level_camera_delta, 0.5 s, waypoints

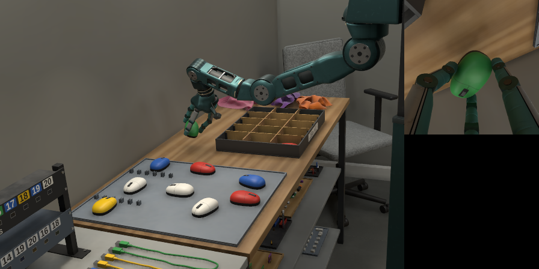R -78 604 1877, -43 86 27, -90 -41 -14, 66, tips 0 -34 161, 38 22 164, -41 24 164. Base. Camera 701, -2 32 95, 100 7 0

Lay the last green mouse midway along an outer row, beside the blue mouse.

R605492558501423439485t500508498i495498500m506496500 B500500500
